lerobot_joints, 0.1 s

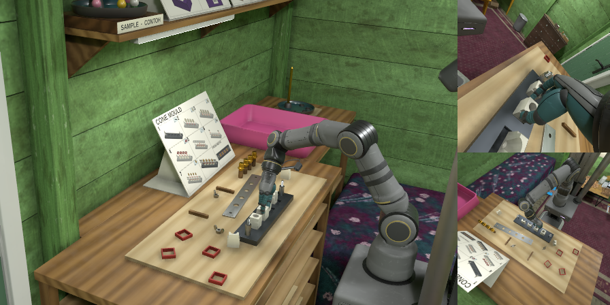R joints -6 28 -30 93 48 83 -127, 462 -23 67, 1 0 -100, 1 100 0, 19, tips 13 17 105, 13 60 106, 5 37 53. Torso joints 425. Base. Camera -1 1325 854, 38 -84 -39, -90 -43 5
{"j1.pos": -6.4, "j2.pos": 27.7, "j3.pos": -30.1, "j4.pos": 92.9, "j5.pos": 47.8, "j6.pos": 83.1, "j7.pos": -126.8, "grip.pos": 24, "thumb_x.pos": 12.8, "thumb_y.pos": 17.0, "thumb_z.pos": 104.8, "index_x.pos": 12.8, "index_y.pos": 59.9, "index_z.pos": 105.6, "middle_x.pos": 5.5, "middle_y.pos": 37.3, "middle_z.pos": 53.0, "t1.pos": 424.6, "forward.pos": 0.0, "left.pos": 0.0, "turn_left.pos": 0.0}

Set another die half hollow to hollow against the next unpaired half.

{"j1.pos": -6.8, "j2.pos": 26.4, "j3.pos": -30.3, "j4.pos": 92.2, "j5.pos": 47.3, "j6.pos": 84.0, "j7.pos": -124.9, "grip.pos": 28, "thumb_x.pos": 12.8, "thumb_y.pos": 15.9, "thumb_z.pos": 104.8, "index_x.pos": 12.8, "index_y.pos": 61.9, "index_z.pos": 105.6, "middle_x.pos": 5.5, "middle_y.pos": 36.3, "middle_z.pos": 58.0, "t1.pos": 424.6, "forward.pos": 0.0, "left.pos": -0.1, "turn_left.pos": 0.0}
